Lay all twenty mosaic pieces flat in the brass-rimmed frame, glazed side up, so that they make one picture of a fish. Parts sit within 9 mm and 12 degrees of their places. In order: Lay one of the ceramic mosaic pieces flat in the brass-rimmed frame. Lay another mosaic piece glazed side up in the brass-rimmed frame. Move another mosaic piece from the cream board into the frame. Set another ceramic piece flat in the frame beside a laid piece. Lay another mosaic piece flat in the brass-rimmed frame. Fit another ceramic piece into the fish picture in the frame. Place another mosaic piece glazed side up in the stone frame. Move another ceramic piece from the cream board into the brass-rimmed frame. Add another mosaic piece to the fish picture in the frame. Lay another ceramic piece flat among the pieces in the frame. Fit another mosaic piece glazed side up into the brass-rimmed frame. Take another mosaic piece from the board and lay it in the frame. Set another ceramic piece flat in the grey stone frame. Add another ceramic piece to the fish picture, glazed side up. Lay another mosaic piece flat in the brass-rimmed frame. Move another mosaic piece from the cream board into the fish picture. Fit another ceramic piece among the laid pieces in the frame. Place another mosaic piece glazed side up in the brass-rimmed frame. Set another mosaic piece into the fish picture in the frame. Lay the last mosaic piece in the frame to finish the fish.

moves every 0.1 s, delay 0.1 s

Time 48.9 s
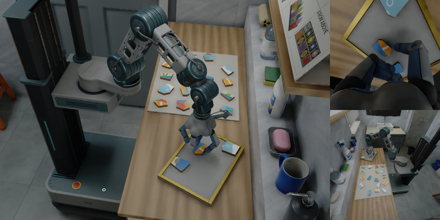C545 R533745451500600499448500414000t500522627i543500658m500482595r457500658e488644494

R462498463501511500500
R462502463500511500500
R468506468500509500500
R476507475500507500500
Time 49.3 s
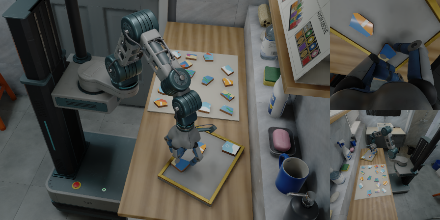C545 R517745436500600500436500423000t500522627i543500658m500482595r457500658e481643487

R484506483500505500500
R490505490
hold
R498501499500501501500
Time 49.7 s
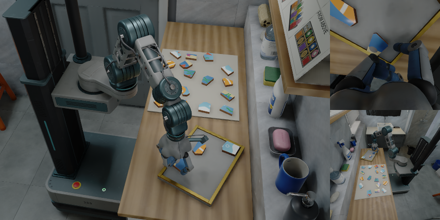C545 R511747430500600500431500427000t500522627i543500658m500482595r457500658e479644482

hold
hold
hold
R500500500
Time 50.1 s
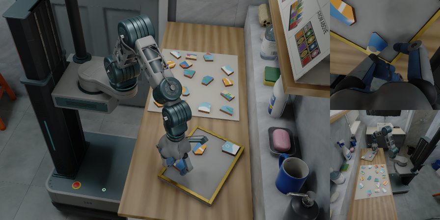C545 R511747429500600500431500428000t500522627i543500658m500482595r457500658e479644482

hold
hold
Ri494500502r506500502
hold
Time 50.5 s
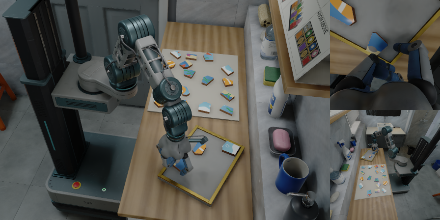C545 R511748429500600500431500428000t500522627i543500658m500482595r457500658e479644482

hold
Ri494500501r506500501
Ri494500501r506500501
Ri494500501r506500501
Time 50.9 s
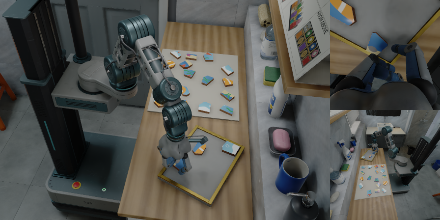C545 R511748429500600500431500428000t500522627i535500660m500482595r465500660e479644482

Ri494500501r506500501
Ri494500501r506500501
Ri494500501r506500501
Ri493500500r507500500
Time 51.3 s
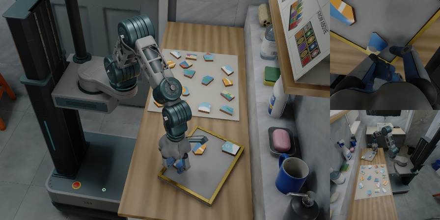C545 R511748429500600500431500428000t500522627i528500661m500482595r472500661e479644482

Ri492500499r508500499
Ri490500498r510500498
Ri494500497r507500497
Ri490500497r510500497
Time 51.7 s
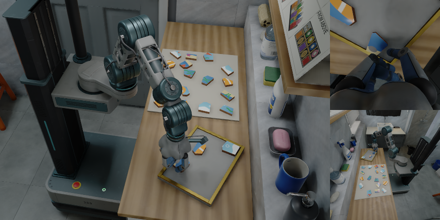C545 R511748429500600500431500428000t500522627i519500660m500482595r481500660e479644482

Ri492500498r508500498
hold
hold
hold
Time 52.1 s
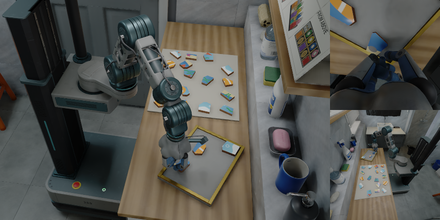C545 R511748429500600500431500428000t500522627i510500658m500482595r490500658e479644482

hold
hold
hold
hold
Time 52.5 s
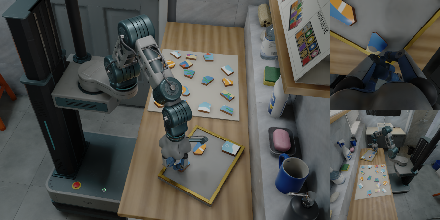C545 R511748429500600500431500428000t500522627i510500658m500482595r490500658e479644482

R501503500
R501506500
R501509500
R501510500
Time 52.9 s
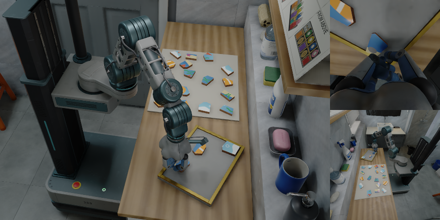C545 R511749429499600500431500428000t500522627i510500658m500482595r490500658e479645481

R500508500
R500506500
R500503500
hold
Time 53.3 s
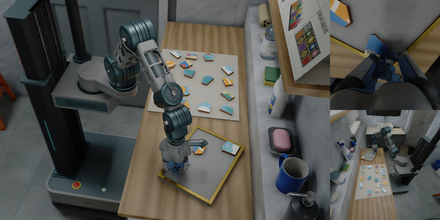C545 R511752429499600500431500428000t500522627i510500658m500482595r490500658e480646480

R500500500
hold
hold
R500500501
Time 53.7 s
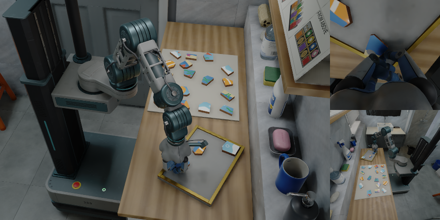C545 R511753429500600500431500428000t500522627i510500658m500482595r490500658e480646480

R501500501
R501500502
R501500502
hold
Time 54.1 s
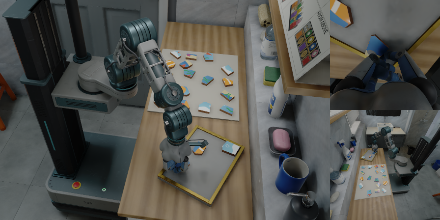C545 R511753430500600500431500428000t500522627i510500658m500482595r490500658e480646480

R501500501
R501500501
R502500502
R502500502500499499500
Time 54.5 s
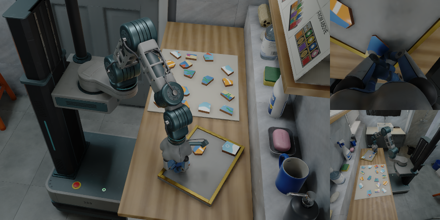C545 R512753430500600500431500428000t500522627i510500658m500482595r490500658e481646480

R501500502
R500500502
R501500502
hold
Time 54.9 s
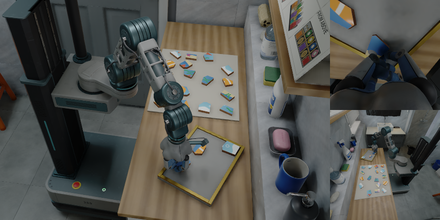C545 R512753431500600500431500427000t500522627i510500658m500482595r490500658e480646481

hold
hold
hold
R499500499
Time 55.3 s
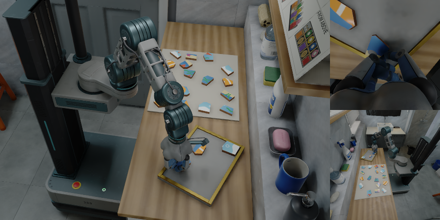C545 R513753431500600500431501427000t500522627i510500658m500482595r490500658e481646481

R499499498
R499496498
R500492500
R500488500
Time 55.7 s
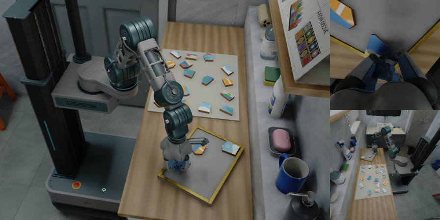C545 R512752431500600500431501427000t500522627i510500658m500482595r490500658e480646481

R500485500
R500488500
R500493500
R500497500
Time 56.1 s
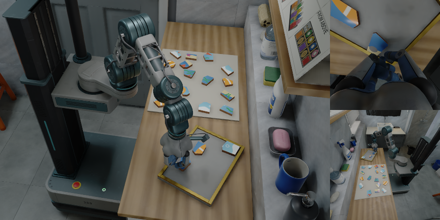C545 R512747431500600500431501427000t500522627i510500658m500482595r490500658e479644483

hold
hold
hold
hold
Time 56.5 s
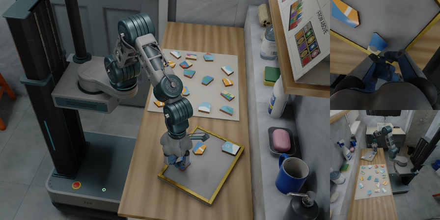C545 R512746431500600500431501427000t500522627i510500658m500482595r490500658e479644483

Ri506500500r494500500
hold
Ri506500500r494500500
Ri506500500r494500500
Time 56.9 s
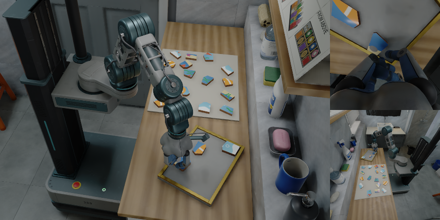C545 R512746431500600500431501427000t500522627i514500658m500482595r486500658e479644483

Ri506500500r494500500
Ri506500500r494500500
Ri506500500r494500500
Ri506500499r494500499
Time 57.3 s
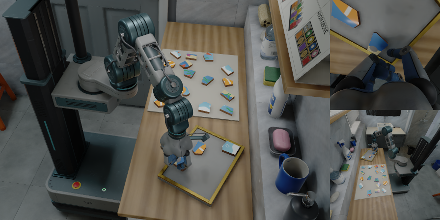C545 R512746431500600500431501427000t500522627i521500658m500482595r479500658e479644483

Ri506500499r494500499
Ri506500499r494500499
Ri507500500r493500500
Ri508500500r492500500
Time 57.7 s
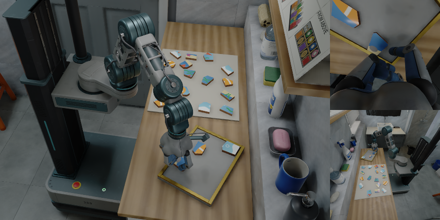C545 R512746431500600500431501427000t500522627i528500657m500482595r472500657e479644483

Ri509500501r491500501
R500499503500499500500i509500501r491500501
R501498508500498500500i509500501r491500501
R502497520500494500500i508500500r492500500
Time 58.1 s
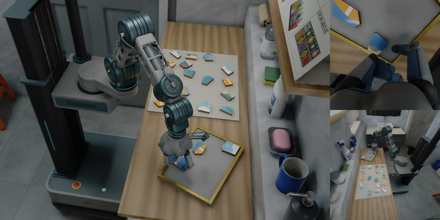C545 R512746432500600500432501427000t500522627i538500658m500482595r462500658e479644483

R504497534500490501500
R506497549500486500500
R507497559500484500500
R506497565500482500500
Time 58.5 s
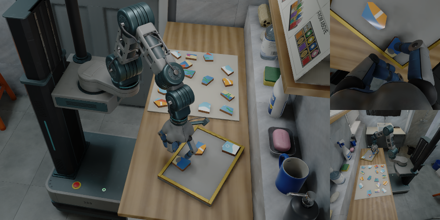C545 R514745448500600500445500417000t500522627i545500658m500482595r455500658e478640493

R507498567500481501500e489490541
R507499567500481501500
R507500567501481500500
R507501567501481500500
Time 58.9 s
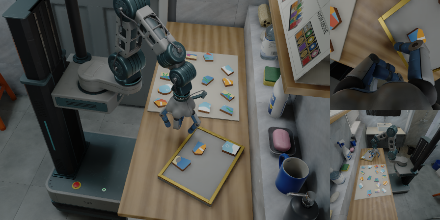C545 R517744476500600499469499405000t500522627i545500658m500482594r455500658e474636511

R507502566501481501500
R506503562501482501500
R506505557501484500500
R505506546501487500500
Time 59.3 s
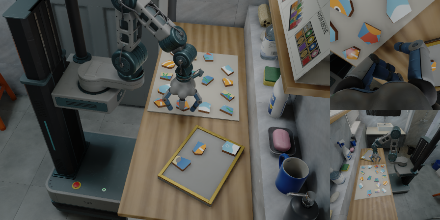C545 R520745503500600500496500400000t500522627i545500658m500482594r455500658e470635525

R504506535501490500500
R502504522500494500500
R501503512500496500500
R501501506
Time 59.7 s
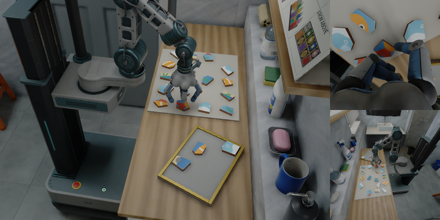C545 R522747516500600499509499400000t500522627i545500658m500482594r455500658e470635531

hold
hold
hold
hold
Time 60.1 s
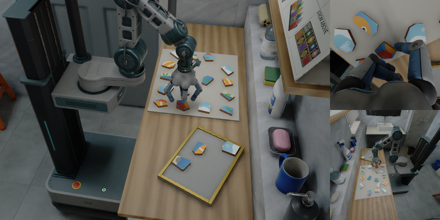C545 R522747517500600500510500400000t500522627i545500658m500482594r455500658e470635531

hold
hold
R500508500
R501515500
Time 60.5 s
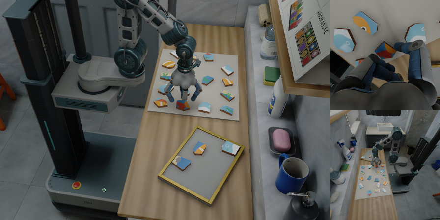C545 R522748517500600500510500400000t500522627i545500658m500482594r455500658e470635531

R501517500500499500500m500495499
R501514500
R500509500
hold
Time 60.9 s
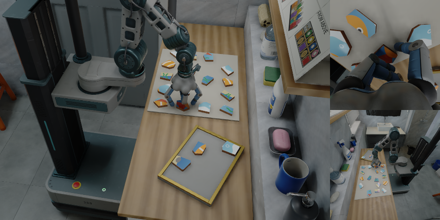C545 R522754517500600500511500401000t500522627i545500658m500482594r455500658e476635530

hold
hold
Ri492500501r508500501
hold
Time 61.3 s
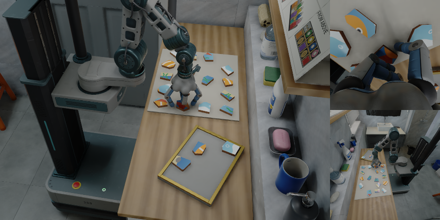C545 R522755517500600500511500401000t500522627i545500658m500482594r455500658e477635529

Ri492500500r508500500
Ri491500499r509500499
hold
Rr507500499
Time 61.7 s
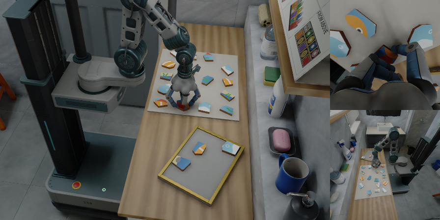C545 R522755517500600500511500401000t500522627i535500658m500482594r465500658e476635529

Ri492500499r509500499
Ri490500498r510500498
Ri489500498r512500497
Ri487500496r514500495
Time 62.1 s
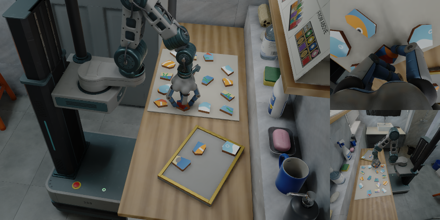C545 R522755517500600500511500401000t500522627i534500659m500482594r467500659e476635529

Ri486500496
hold
R500499500
R500496500
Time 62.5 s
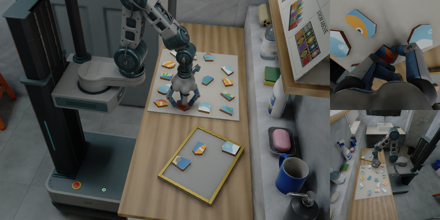C545 R522755517500600500511500401000t500522627i534500659m500482594r467500659e476635530

R500491500
R500486499
R500484498
R501483491500498500500
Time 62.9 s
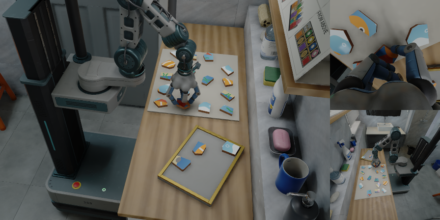C545 R522750517500600500511500401000t500522627i534500659m500482594r467500659e473635530

R501484482500496500500
R502489467500492500500
R504493454500489500500
R505497443500486501500
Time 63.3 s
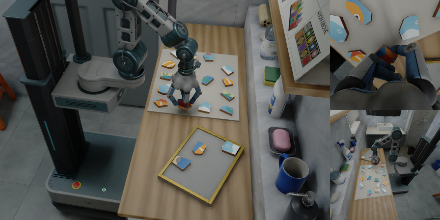C545 R523745507500600500519500402000t500522627i534500659m500482594r467500659e469635528

R504499438500485501500
R504500436500485500500
R505500436500485499500
R505500436499484499500
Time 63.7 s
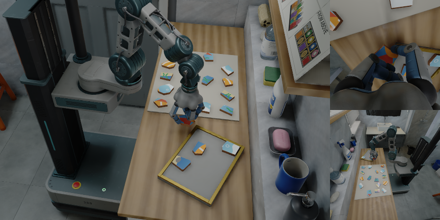C545 R525744481500600500539501408000t500522627i534500659m500482594r467500659e475636513

R505500436499484500500
R505500436499485500500
R504501437499485500500
R504503441499485499500
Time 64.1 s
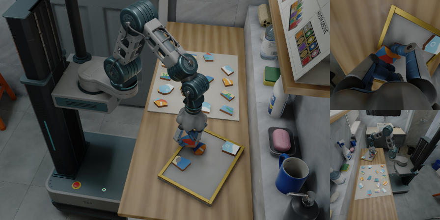C545 R527744454500600500559500419000t500522627i534500659m500482594r467500659e480640496

R504505446499487499500
R503506457499490500500
R503506468499492500500
R502504480499494499500
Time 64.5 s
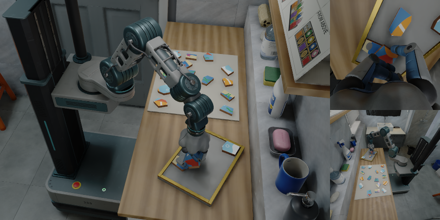C545 R528747433499600500572500431000t500522627i534500659m500482594r467500659e484646480

R501502488
R501501495
R501500499
hold
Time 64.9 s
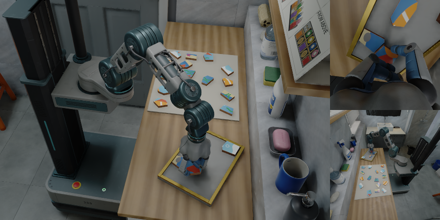C545 R528748428500600499575499434000t500522627i534500659m500482594r467500659e485649476

hold
R500500500
R500500500500499500500
hold
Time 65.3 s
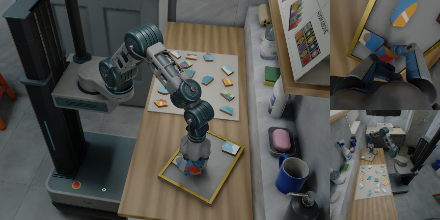C545 R528748428500600499575499434000t500522627i534500659m500482594r467500659e485649476

hold
hold
R501502500
R501505500
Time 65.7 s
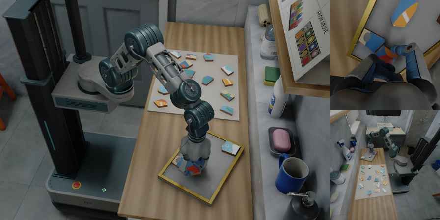C545 R528748428500600499576499434000t500522627i534500659m500482594r467500659e485649476

R501507500
R501508501
R500508501
R500507500
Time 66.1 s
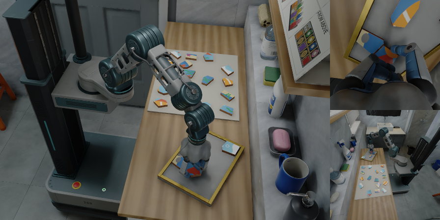C545 R529751428500600499576499434000t500522627i534500659m500482594r467500659e486650475

R500504499
hold
hold
hold
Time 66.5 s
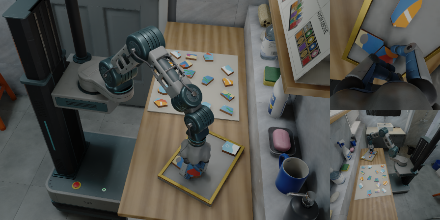C545 R529752428501600499575499434000t500522627i534500659m500482594r467500659e486651475

Ri508500500r493500500
Rr492500500
Rr492500500
Ri503500499r496500499
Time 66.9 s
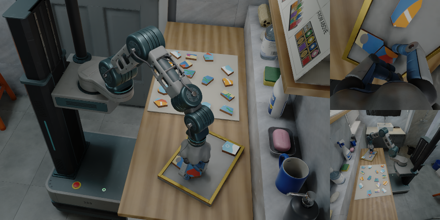C545 R529752428501600499575499434000t500522627i540500659m500482594r462500659e486651475

Ri499500499r500500499
Ri498500499r502500499
hold
hold
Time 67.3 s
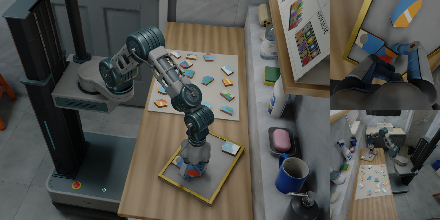C545 R529752428501600499575499434000t500522627i540500658m500482594r460500658e486651475

hold
R500497501
R500493501
R500489501
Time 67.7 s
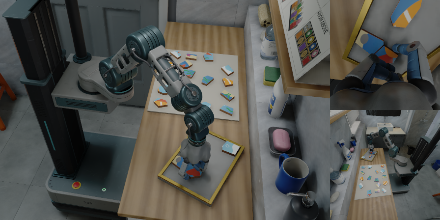C545 R529751428500600499575499434000t500522627i540500658m500482594r461500657e486651475

R501487502
R503487509
R506488519500501500500
R512490535500503500500
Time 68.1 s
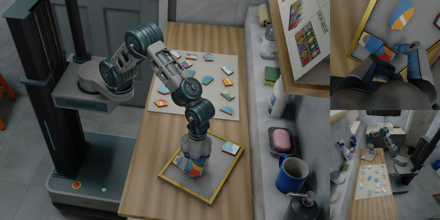C545 R529746431501600499575499434000t500522627i539500658m500482594r461500657e485649477

R517494549500504501500
R521497561500505501500
R522499566501506500500
R522500568501506500500
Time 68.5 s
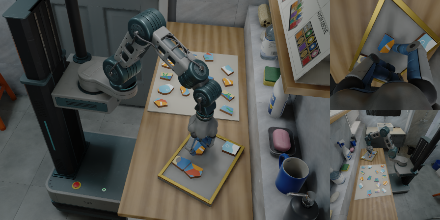C545 R537744452500600499571499430000t500522627i539500658m500482594r461500657e487644489

R522500568501505500500
R523500568500505500500
R523500568500505500500
R523500568501506500500
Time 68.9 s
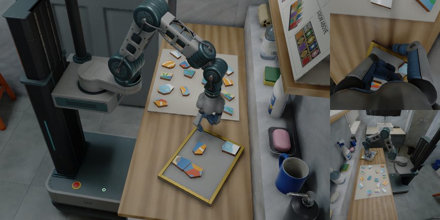C545 R547744481500600499565499424000t500522627i539500658m500482594r461500657e490641505

R523500568501506500500
R523500568501505500500
R523500569500505500500
R523500568500506500500
